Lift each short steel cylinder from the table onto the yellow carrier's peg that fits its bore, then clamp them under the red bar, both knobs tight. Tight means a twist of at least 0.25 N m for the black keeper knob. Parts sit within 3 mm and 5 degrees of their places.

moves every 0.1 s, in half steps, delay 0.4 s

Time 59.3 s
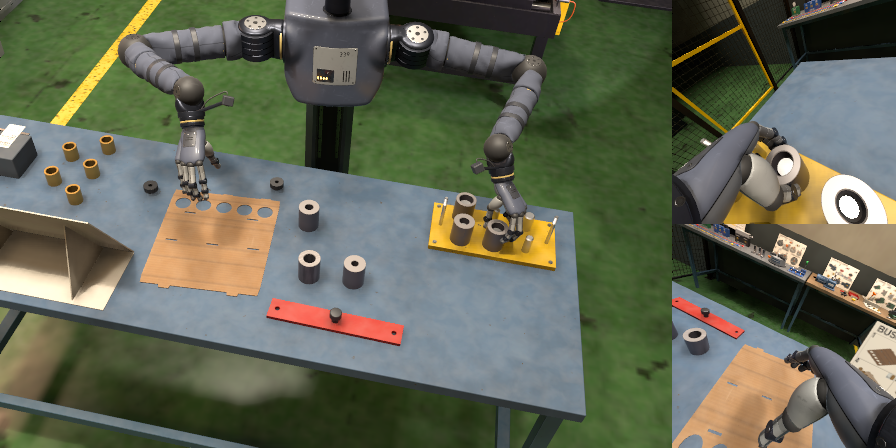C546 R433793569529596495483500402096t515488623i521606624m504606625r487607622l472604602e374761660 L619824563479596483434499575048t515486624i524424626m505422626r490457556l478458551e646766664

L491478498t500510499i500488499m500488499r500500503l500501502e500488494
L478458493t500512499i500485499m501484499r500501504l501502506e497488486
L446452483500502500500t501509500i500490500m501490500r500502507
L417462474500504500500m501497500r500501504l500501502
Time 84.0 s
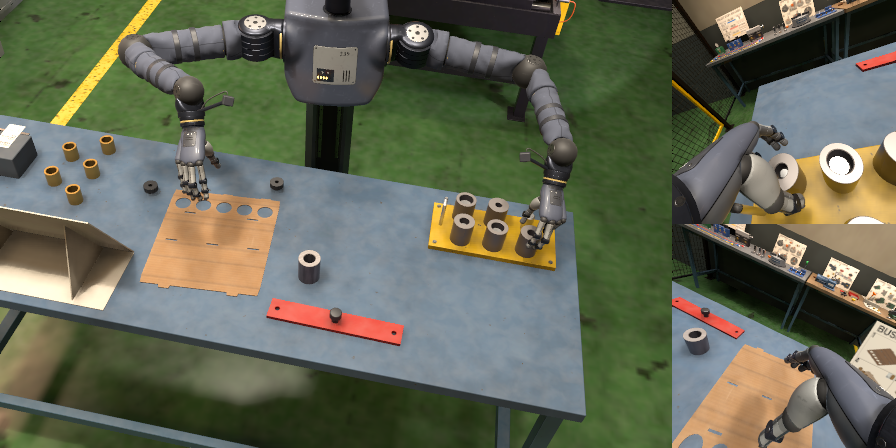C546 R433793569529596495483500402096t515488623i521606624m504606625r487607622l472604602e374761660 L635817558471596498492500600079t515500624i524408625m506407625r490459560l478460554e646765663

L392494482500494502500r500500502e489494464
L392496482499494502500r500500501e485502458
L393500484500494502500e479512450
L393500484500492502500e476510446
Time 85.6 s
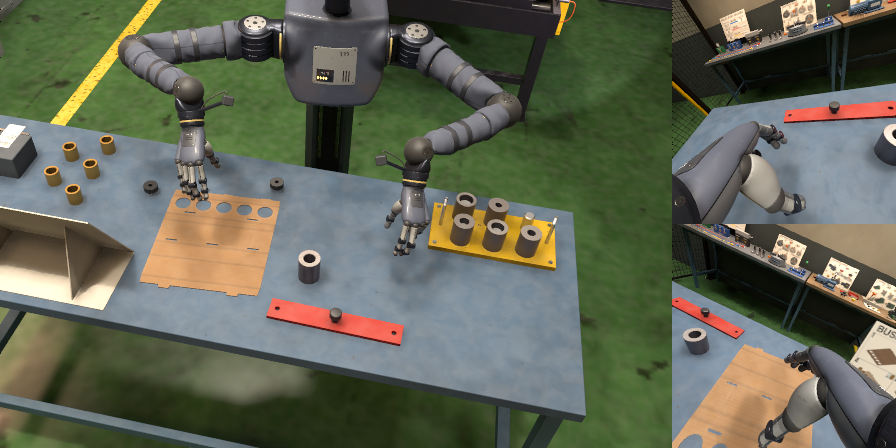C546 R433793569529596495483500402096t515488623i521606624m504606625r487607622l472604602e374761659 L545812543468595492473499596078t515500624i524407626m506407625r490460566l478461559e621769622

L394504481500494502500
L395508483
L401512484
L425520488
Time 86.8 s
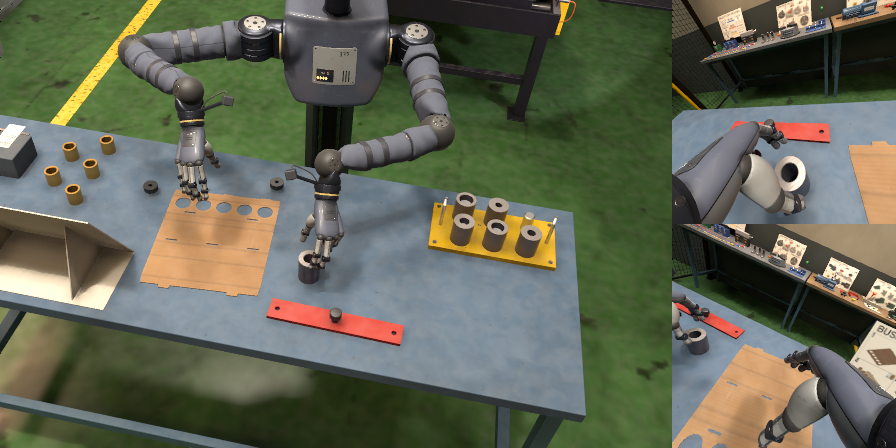C546 R433793569529596495483500402096t515488623i521606624m504606625r487607622l472604602e374761659 L496817534468594489466500594078t515500624i524407626m506407625r490460566l478461559e575774601

L504502499
hold
hold
L500500500
hold
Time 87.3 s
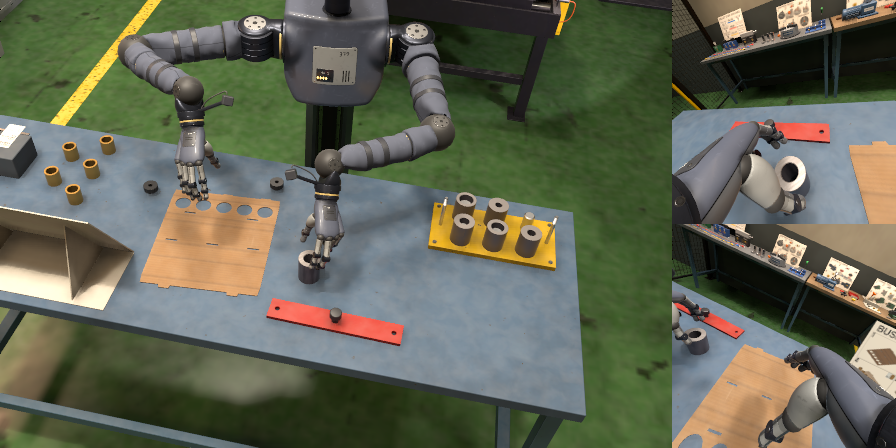C546 R433793569529596495483500402096t515488623i521606624m504606625r487607622l472604602e374761659 L496817534468594489466500594078t515500624i524407626m506407625r490460566l478461559e575774601

L500506500t500492500i500506500m500507500
L500520500t500487500i500511500m500512500
L500532500t500487500i500511500m500512500e499512502
L500536500t500489500i500511500m500512500e499510502
L500534500t500490500i500511500m500512500
L502534500t500502500i500512500m500512500
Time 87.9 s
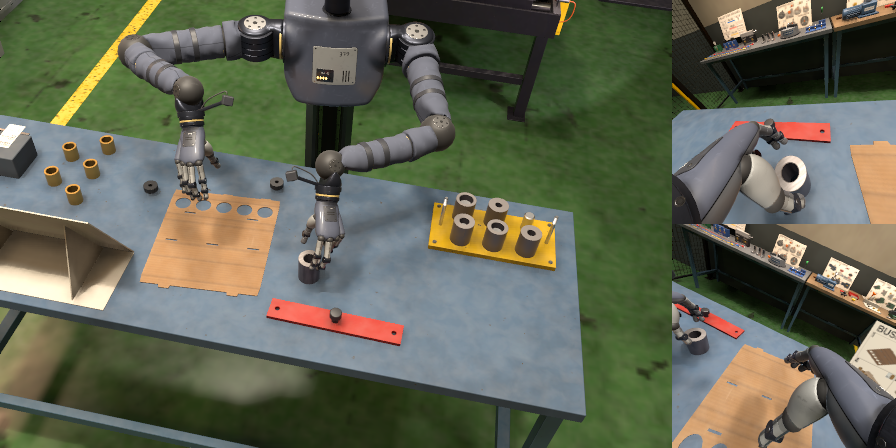C546 R433793569529596495483500402096t515488623i521606624m504606625r487607622l472604602e374761659 L496819534468594489466500594066t515493624i524412626m506412626r490460566l478461559e575775602

L502528500t500501500i500503500m500501500
L500518502t500485498i499505498m500506497r500500499l501500499
Lt502465493i498511497m500512495r500500497l501500497
Lt503454487i498519495m499519493
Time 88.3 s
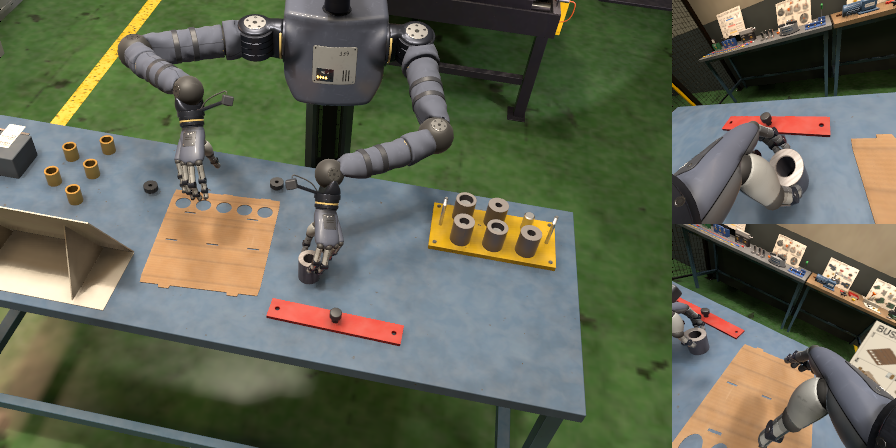C546 R433793570529596495483500402096t515488623i521606624m504606625r487607622l472604602e374761660 L496826534468594488466500594051t516488625i524423626m506422626r490460566l478461559e575777602

Lt503457487m499520493r500500497
Lt503457486i497523494m499523492r500500497l500500498
Lt503457486l500500498
Li497523495m500523493r500500497l500500498
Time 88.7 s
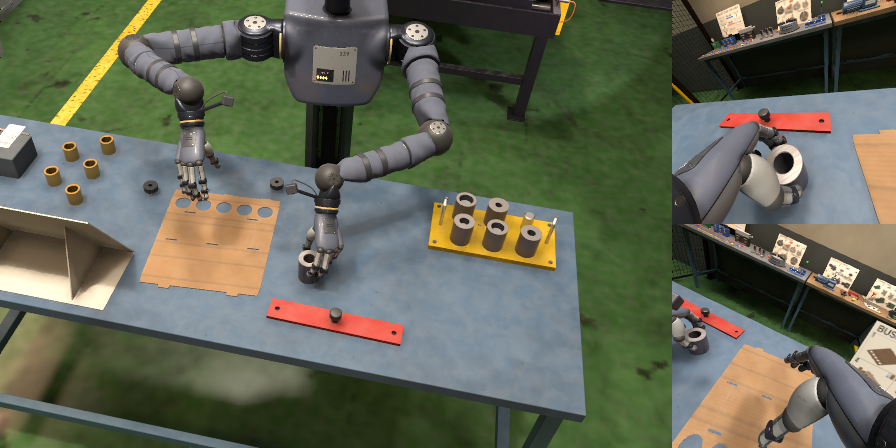C546 R433793569529596495483500402096t515488623i521606624m504606625r487607622l472604602e374761660 L496829534468594489466500594049t516487624i524424625m506423625r490460564l479461558e575779602

Lr500500497l500499498
hold
Lr500499498l500499498
L502496500
L502486500
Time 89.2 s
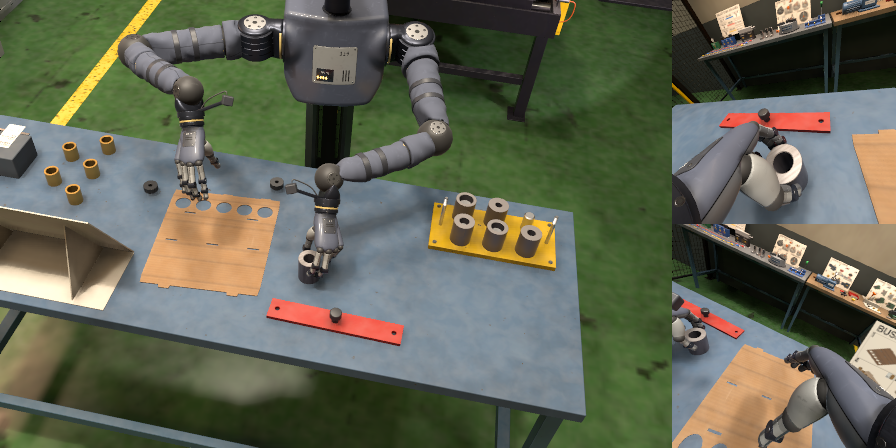C546 R433793569529596495483500402096t515488623i521606624m504606625r487607622l472604602e374761660 L496829534468594489467500594048t516486624i524424625m505423625r490460560l479460554e575779602

L502468500r499499499l500499498
L500452500
L499444502
L499456504r500499499
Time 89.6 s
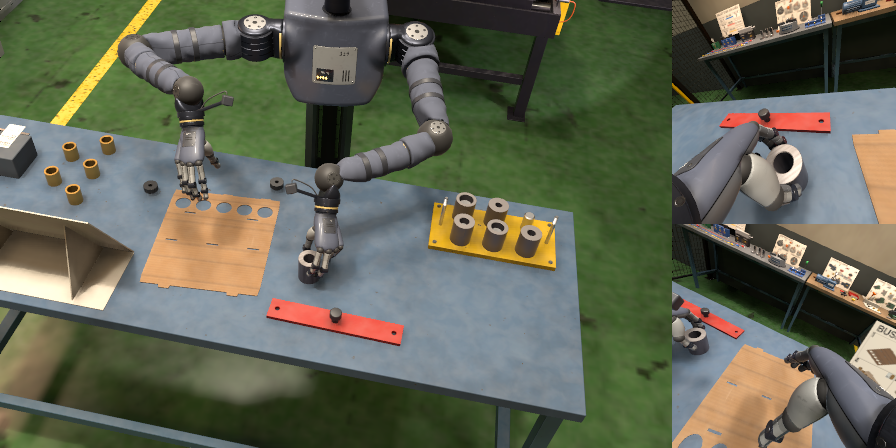C546 R433793569529596495483500402096t515488623i521606624m504606625r487607622l472604602e374761660 L496828534468594489466500594048t516486624i524424626m506423625r490460558l478459552e575779602

L500468502
hold
hold
hold
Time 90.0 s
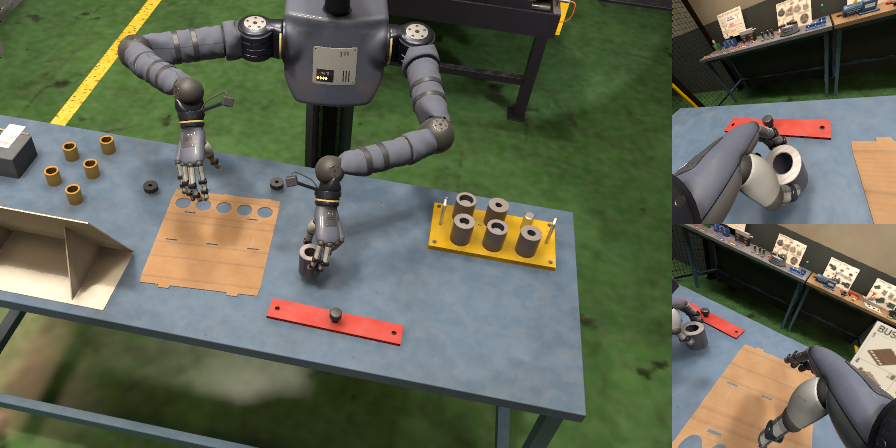C546 R433793569529596495483500402096t515488623i521606624m504606625r487607622l472604602e374761659 L496821534468594489466500594048t514486624i524424626m506422626r490459557l478458551e575776602

hold
hold
L499490504
hold
hold
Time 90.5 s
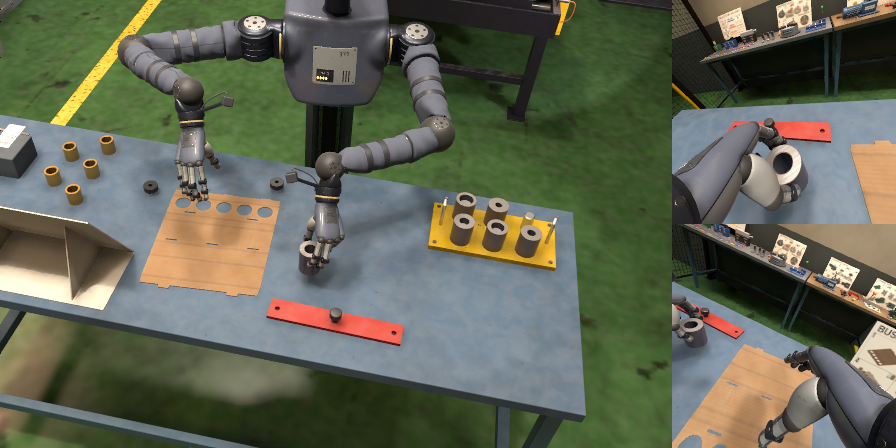C546 R433793569529596495483500402096t515488623i521606624m504606625r487607622l472604602e374761660 L496819534468594489466500594048t514486624i524424626m506422626r490458556l478458551e575775602

hold
L505468505e505480497
L512442505500498500500t506457486r500499499e509470496
L532424512500494500500e529462499
L555426523500490500500e549464504
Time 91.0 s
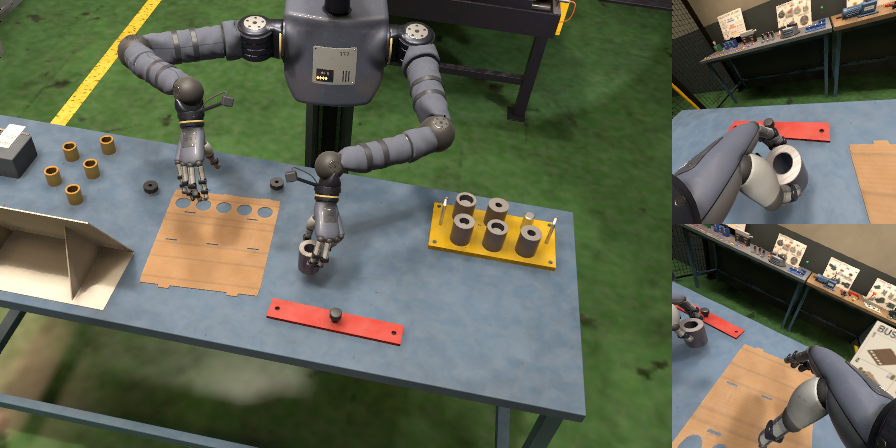C546 R433793569529596495483500402096t515488623i521606624m504606625r487607622l472604602e374761660 L496819534468594489466500594048t514486624i524424626m506422626r490458556l478458551e575775602

L581442527500488500500e571474513
L595464532500486500500e579484519
L601480532502484500500e583496526
L601488532502484500500e578498530
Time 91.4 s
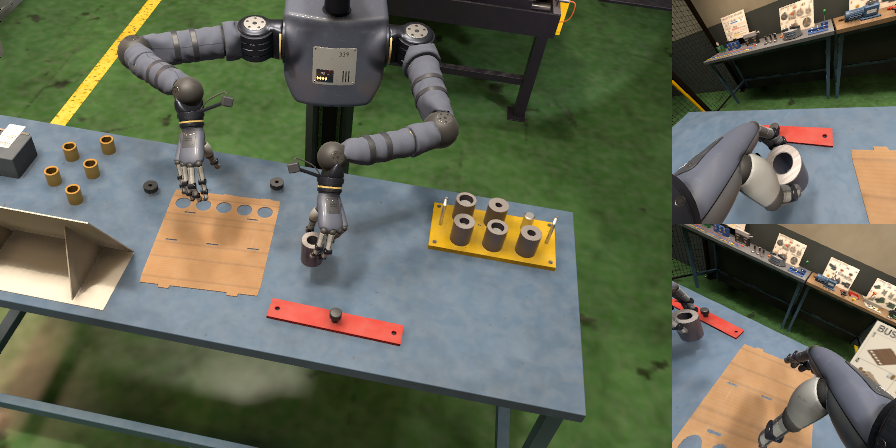C546 R432793569529596495483500402096t515488623i521606624m504606625r487607622l472604602e374761660 L499810535468594488465499593048t515486624i524424626m506423626r490457556l478458550e578770601

L602494534502484500500e579498536
L602494534500482500500e578498540
L602494536502480500500e570498542
L602494534502480500500e570496546
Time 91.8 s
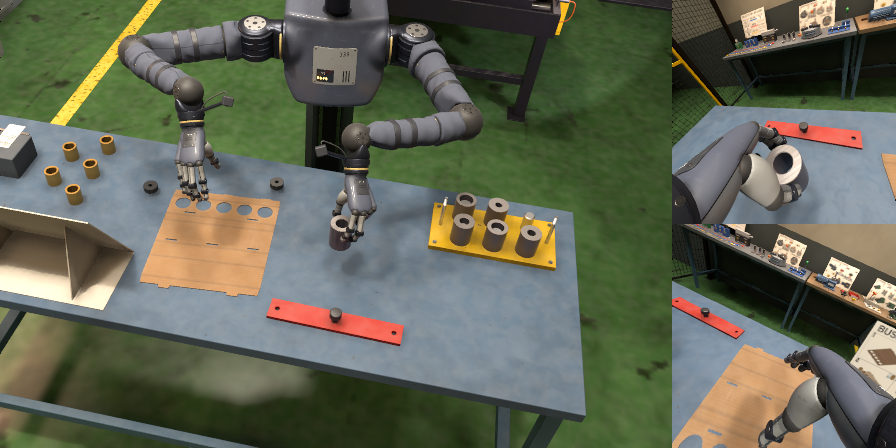C546 R433793569529596495483500402096t515488623i521606624m504606625r487607622l472604602e374761660 L518802541469594485455500589048t515486625i524424626m506423626r490457556l478458550e594767605

L600494535502482500500e569492551
L600496535502482500500e566498556
L599492533500480500500e560494557
L600494535500480498500e556494560
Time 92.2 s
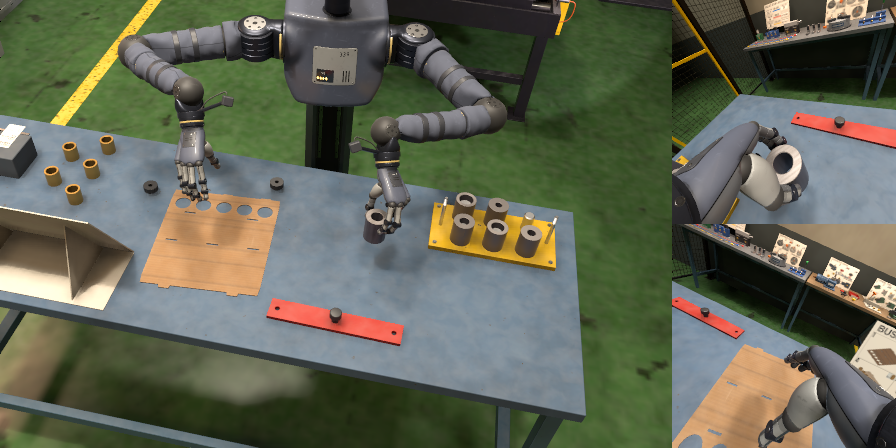C546 R433793569529596495483500402096t515488623i521606624m504606625r487607622l472604602e374761660 L539802548472594482443499583048t515486625i524424626m506423626r490457556l478458550e611767614

L600494535501480498500e556496564
L599494533502480500500e552490567
L599492533500482500500
L598492535500482500500
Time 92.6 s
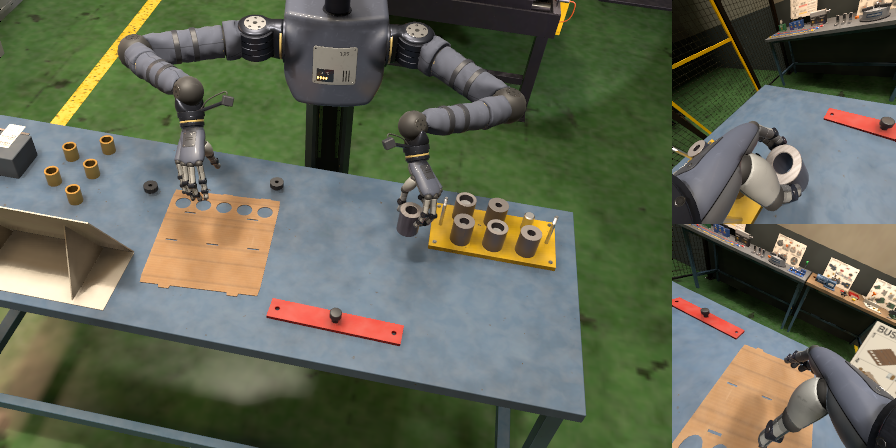C546 R433793569529596495483500402096t515488623i521606624m504606625r487607622l472604602e374761660 L561802554474594478432499574048t515486625i524424626m506423626r490457556l478458550e625766625

L598492535502482500500
L597492533502484500500
L599494533502484500500
L599494533500486500500
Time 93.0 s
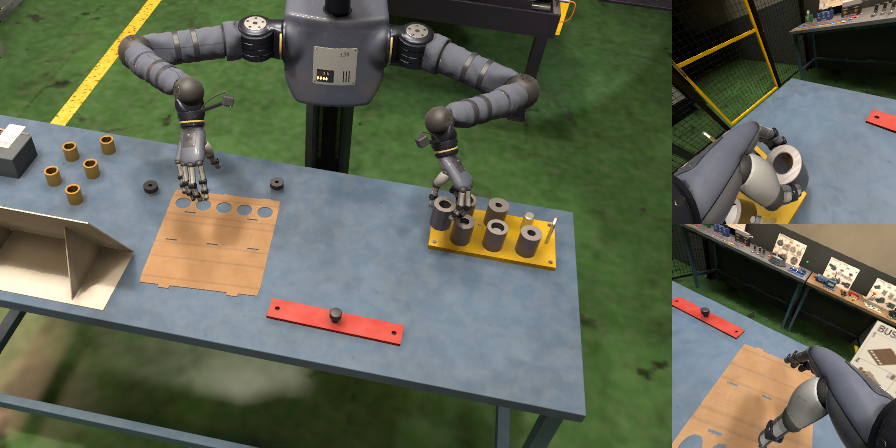C546 R433793569529596495483500402096t515488623i521606624m504606625r487607622l472604602e374761660 L583802561478594475423499563048t515486625i524424626m506423626r490457556l478458550e637765640

L600492535500486498500
L598492535500488498500
L597496533500492500500
L597498531
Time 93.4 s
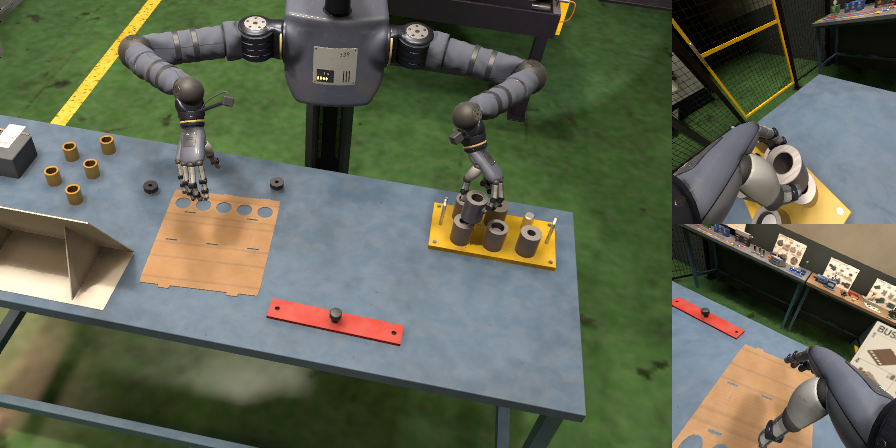C546 R433793569529596495483500402096t515488623i521606624m504606625r487607622l472604602e374761659 L604802568481595473415498553048t515486625i524424626m506423626r490457556l478458550e644764656

L593506532
L584516530
L557526521
L530528511
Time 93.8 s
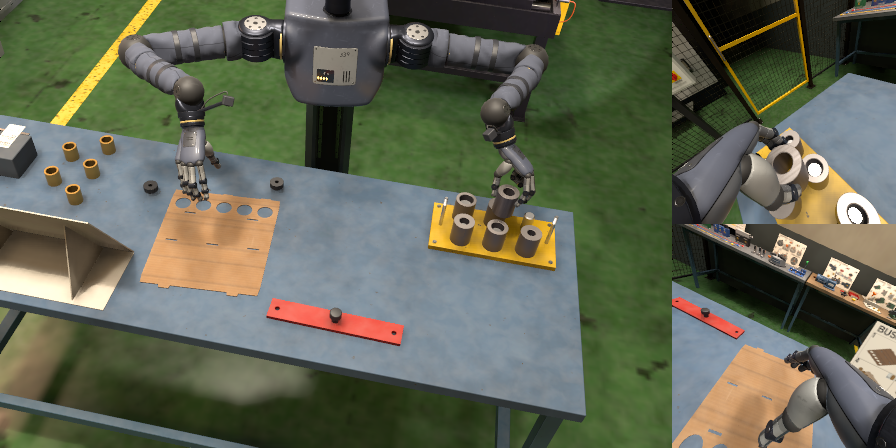C546 R433793569529596495483500402096t515488623i521606624m504606625r487607622l472604602e374761659 L626802574483595472411498546048t515486625i524424626m506423626r490457556l478458550e648761673

L507516504
hold
L497492503
hold
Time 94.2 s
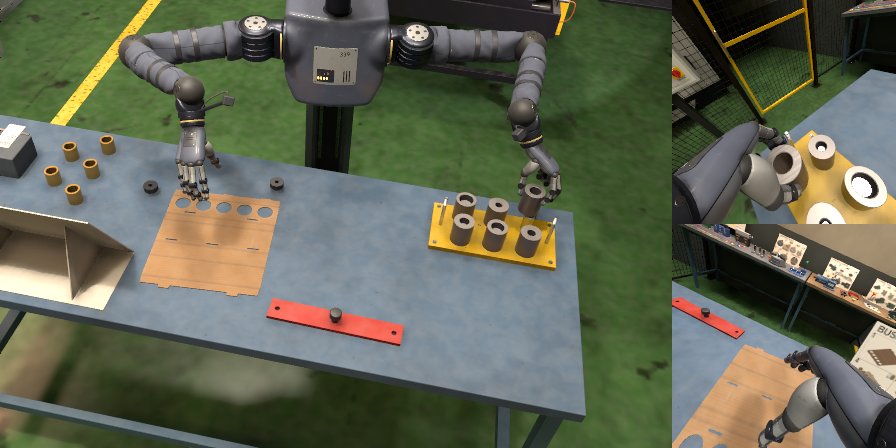C546 R433793569529596495483500402096t515488623i521606624m504606625r487607622l472604602e374761659 L644807580483594472411498545048t515486625i524424626m506423626r490457556l478458550e648759684

hold
L498496500501500498500
L498498499503500495500
L498504499
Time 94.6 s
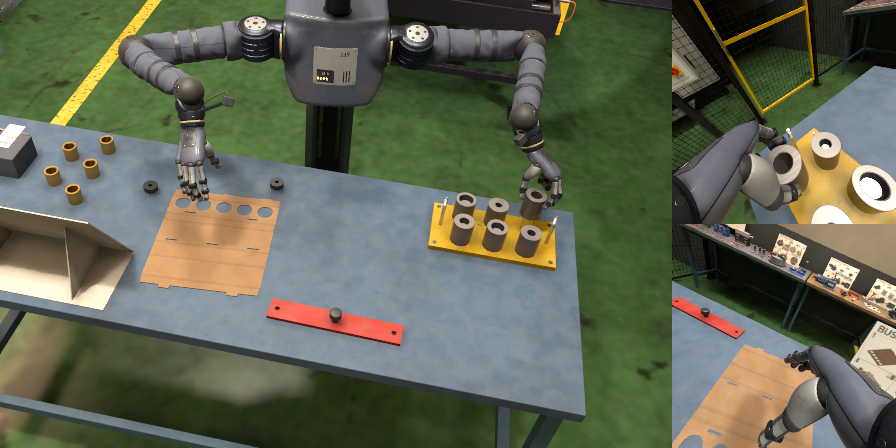C546 R433793569529596495483500402096t515488623i521606624m504606625r487607622l472604602e374761659 L645810580484595472411498545048t515486625i524424626m506423626r490457556l478458550e648759685

L499512502
L499518504
L499520504
L497524503
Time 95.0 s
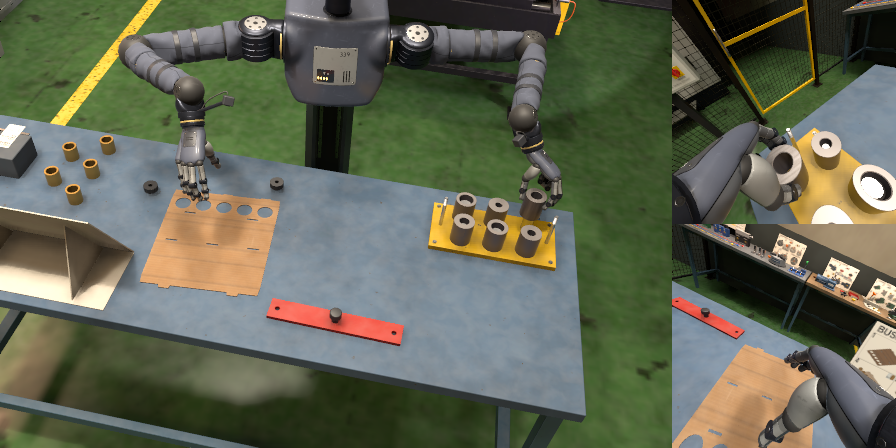C546 R433793569529596495483500402096t515488623i521606624m504606625r487607622l472604602e374761659 L645811580485595473411499545048t515486625i524424626m506423626r490457556l478458550e648759684

L497528503
L497526503
L497520503
L497512505
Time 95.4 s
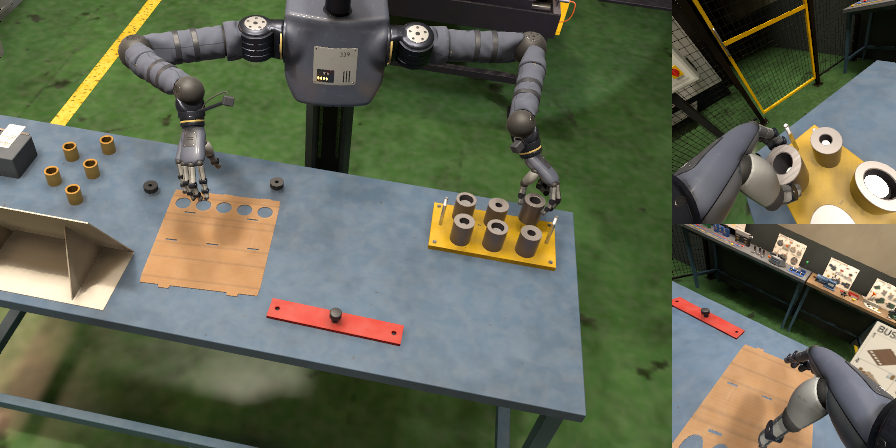C546 R433793569529596495483500402096t515488623i521606624m504606625r487607622l472604602e374761659 L645816580486595473411500545048t515486625i524424626m506423626r490457556l478458550e648759683

L497506505
L497500503
hold
hold
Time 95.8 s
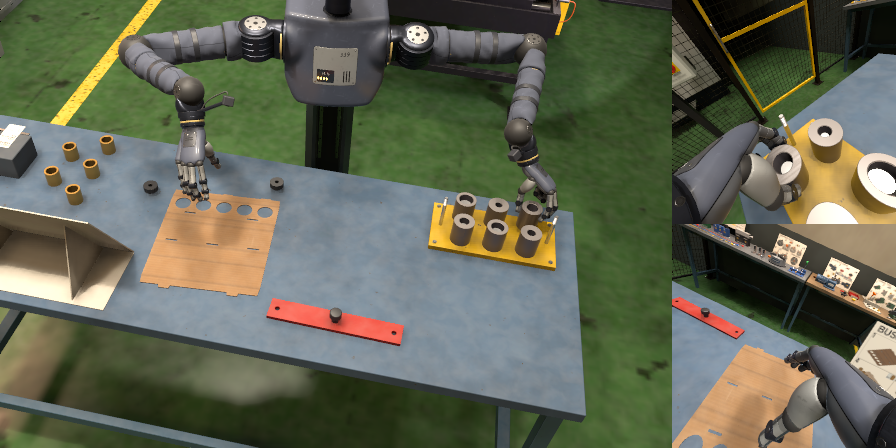C546 R433793569529596495483500402096t515488623i521606624m504606625r487607622l472604602e374761659 L645823580486595473411500545048t515486625i524424626m506423626r490457556l478458550e648760682

hold
L497496503t501477496i499512498m500512497
Lt499500500i500501500m500501500
Lt500501500i500498500m500499500
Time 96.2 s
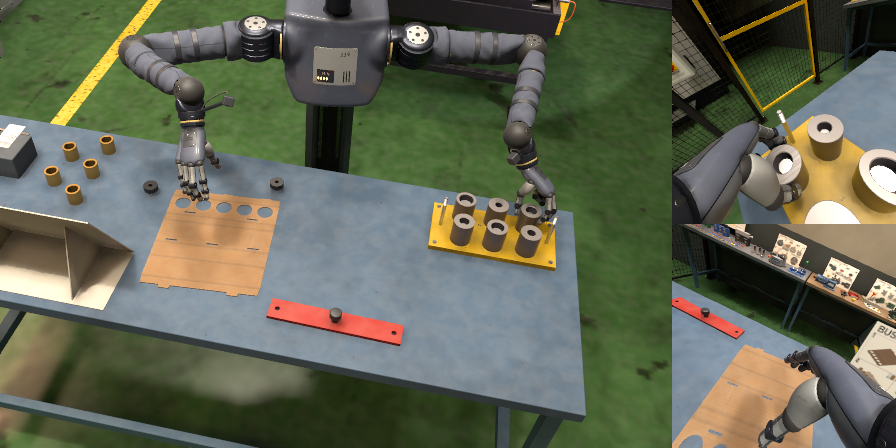C546 R433793569529596495483500402096t515488623i521606624m504606625r487607622l472604602e374761659 L645824580486595473411500545048t515486625i524424626m506423626r490457556l478458550e648760682

Lt500503500i500498500m500498500
L499498502t500503500i500497500m500497500
L499496502t500507499i500493499m500493499r500501502l500501501
L500480502t500512499i499484499m500484498r500502506l501502505
L500458502t500510500i499487500m501487499r500501504l500501504
L500436500i500493500m501494500r500501503l501502504
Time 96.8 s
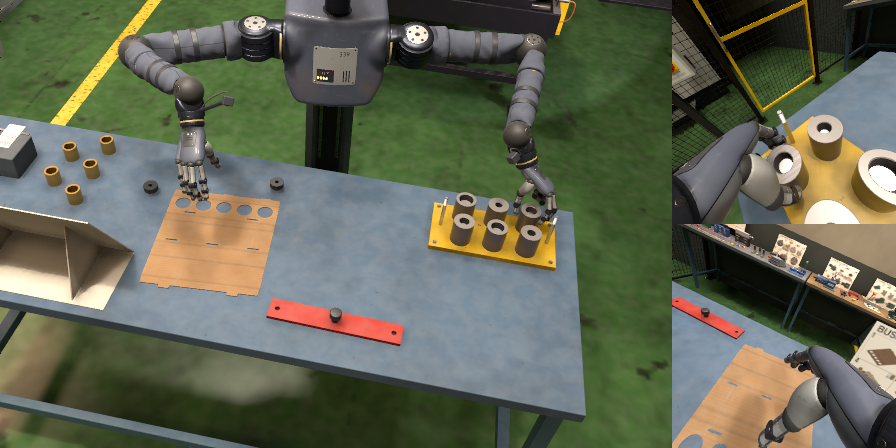C546 R433793569529596495483500402096t515488623i521606624m504606625r487607622l472604602e374761659 L645824580486595473411500545054t515489625i524421626m505419626r490457556l478458550e648760682

L500422500t500501500r500501505l500501504
L500416500i500501500l501501504
L500420500t500499500r500500504l500500503
L500434500
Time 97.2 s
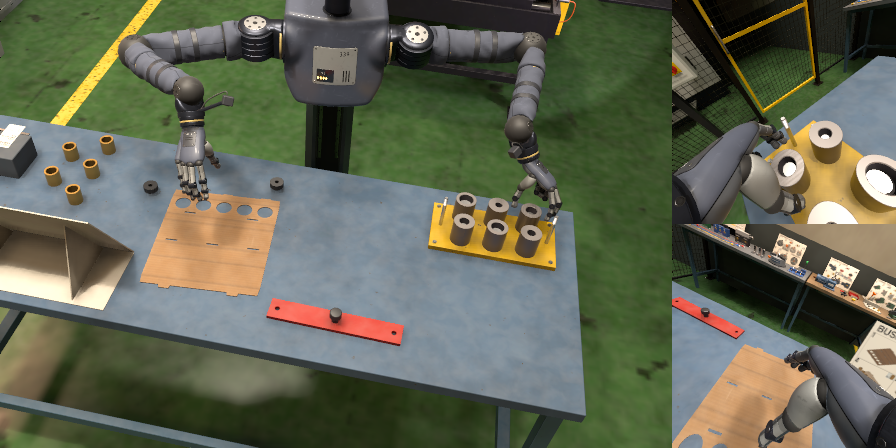C546 R433793569529596495483500402096t515488623i521606624m504606625r487607622l472604602e374761659 L645816580486595473411500545081t515501624i524406626m506405625r490459560l478460555e648759683

L500454500r500500501l500500501
L500476500
hold
hold
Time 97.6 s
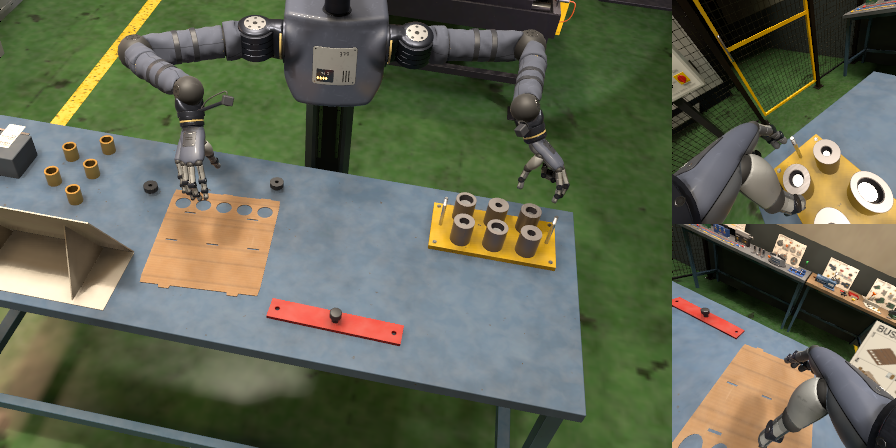C546 R433793569529596495483500402096t515488623i521606624m504606625r487607622l472604602e374761659 L645799580486595473411499545079t515500624i524407626m506406626r490460565l478461559e648758684

hold
L500500500
hold
L501502498
hold
L500500498
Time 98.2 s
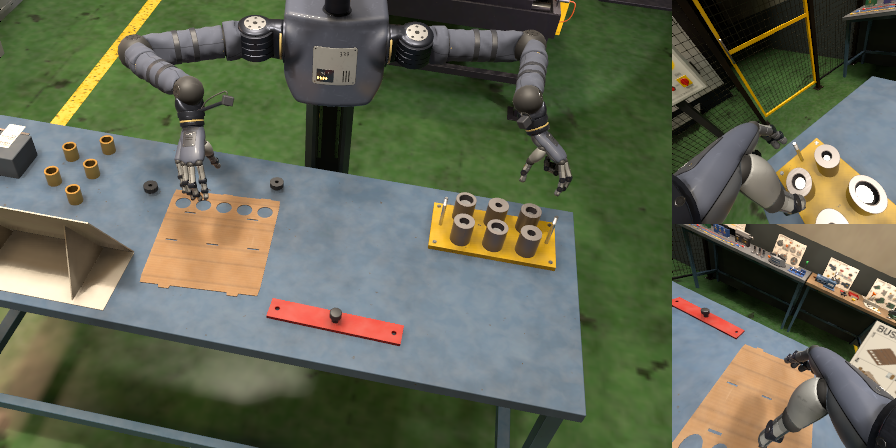C546 R433793569529596495483500402096t515488623i521606624m504606625r487607622l472604602e374761659 L645796580486595473411499545079t515500624i524407626m506406626r490460566l478461559e648758684

hold
hold
B500500499
L500500500 B500500492
B500500479
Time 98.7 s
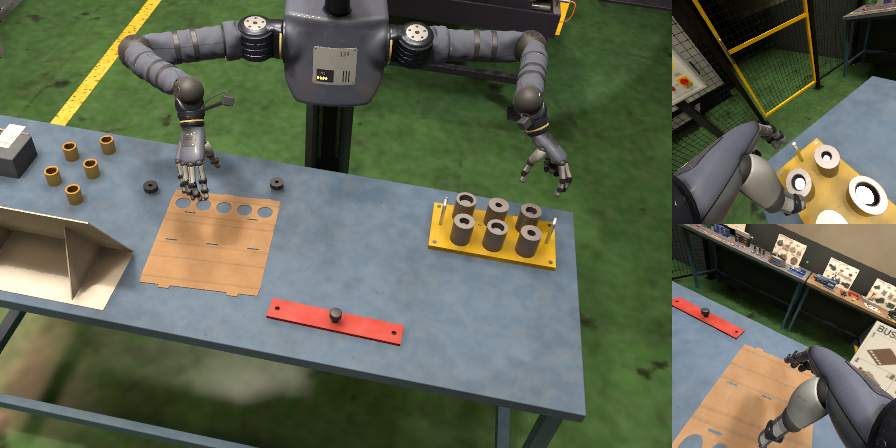C546 R433793569529596495483500402096t515488623i521606624m504606625r487607622l472604602e374761659 L645796580486595473411499545079t515500624i524407626m506406626r490460566l478461559e648758683

R498500500 L498500499 B500500463
B500500450
R494500501 L496498499 B500500440
L498498499 B500500432
R499500502 B500500428
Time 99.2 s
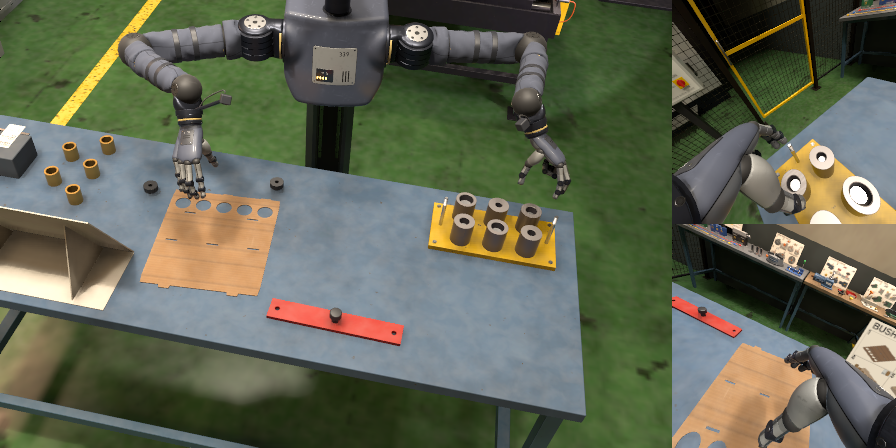C546 R430793572528596494480500402096t515488623i521606624m504606625r487607622l472604602e373761663 L642796576485595473412499548079t515500624i524407626m506406626r490460566l478461559e648758680

B500500427
L498500500 B500500430
B500500436
B500500446
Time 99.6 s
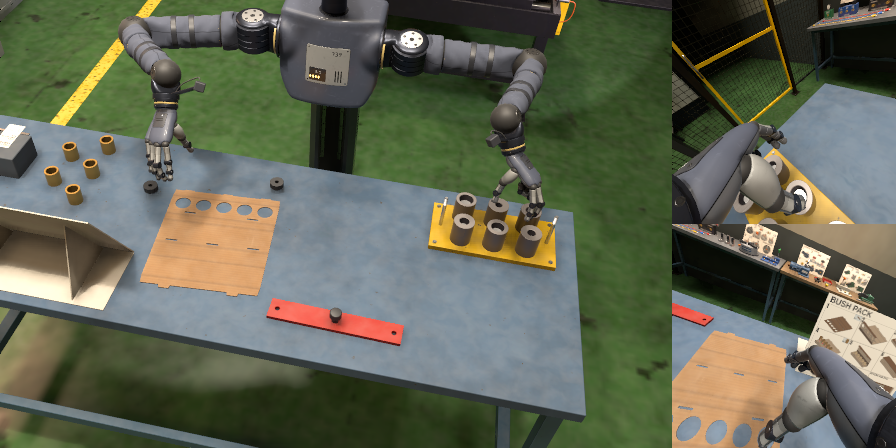C546 R408793587527596489463500407096t515488623i521606624m504606625r487607622l472604602e368761687 L618796555480595476422499562079t515500624i524407626m506406626r490460566l478461559e642758656

L502500501 B500500457
L504500501 B500500470
R503498497 B500500485
L506500500
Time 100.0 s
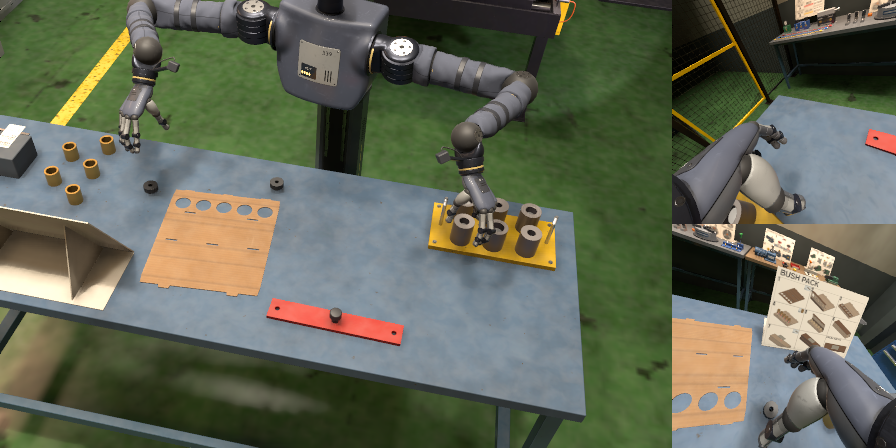C546 R385793614524596483443500418096t515488623i521606624m504606625r487607622l472604602e370761723 L582796534476595482438499578079t515500624i524407626m506406626r490460566l478461559e627759624

hold
R501500498
hold
hold
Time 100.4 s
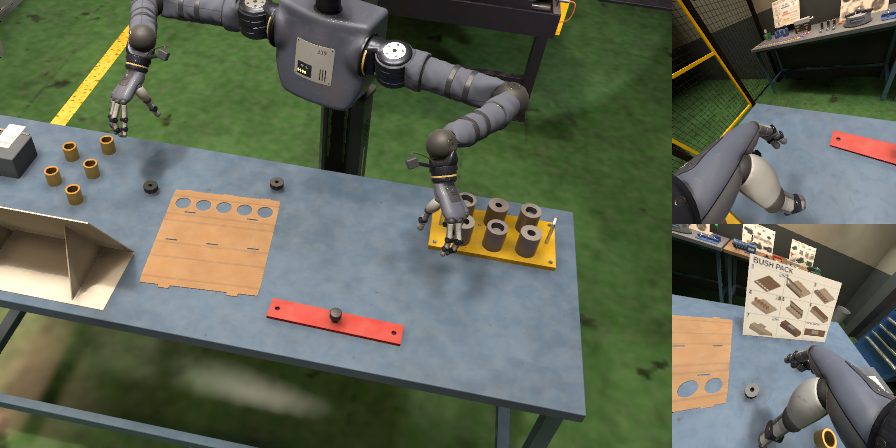C546 R379793623523596481437500422096t515488623i521606624m504606625r487607622l472604602e371761731 L569796529474595483444499583079t515500624i524407626m506406626r490460566l478461559e623758618

hold
hold
hold
Lt500502500i499497500m499508499
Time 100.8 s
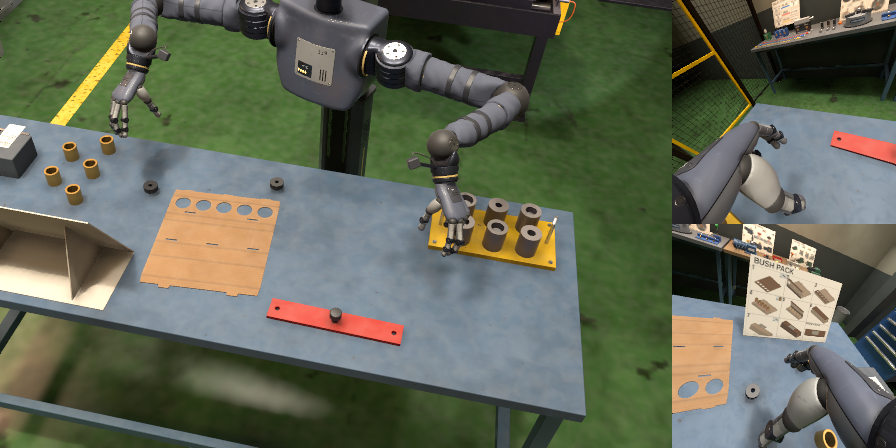C546 R379793623522596481437500422096t515488623i521606624m504606625r487607622l472604602e371761730 L570796529474595483444499583079t515500624i524407626m506406626r490460566l478461559e623758618

Lt500506500i496493500m498532487
Lt500510500i493490499m499544469
Lt500510499i493491498m501539455
Lm502520462
Lm501506479
Lm500501492
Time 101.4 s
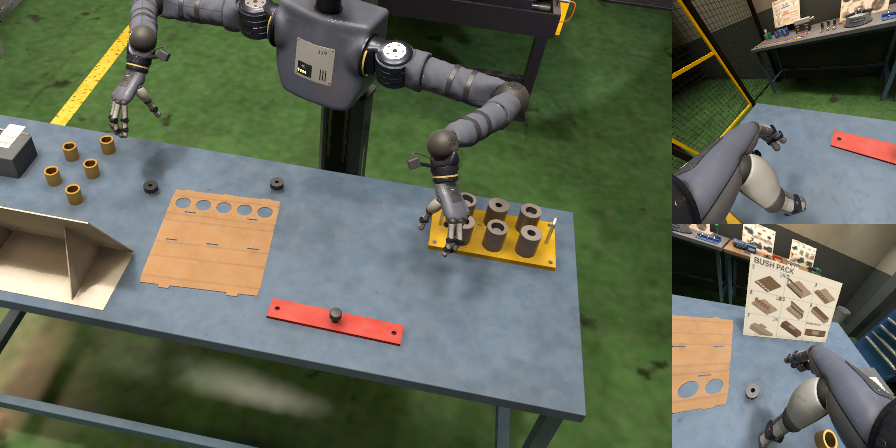C546 R379793623522596481437500422096t515488623i521606624m504606625r487607622l472604602e371761730 L570796529474595483444499583077t515502624i522403626m505418623r490460566l478461559e623758618

Lm500500498
L493500498t500490501i499505501
L474500486t500484501i499512501
L449500472t500485501i500512501
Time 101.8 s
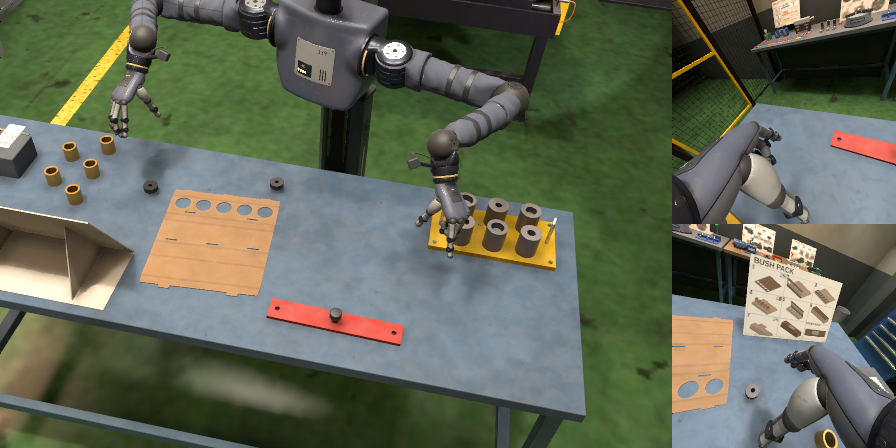C546 R379793623522596481437500422096t515488623i521606624m504606625r487607622l472604602e371761730 L570796529474595483444499583071t515512623i515395624m506456576r490460566l478461559e623758618

L426500459503502497500t500488500i500509500
L411500450504504493500t500494500i500510500
L406500447505506488500t500493500i500510500
L407502449505506486500t500497500i500501500
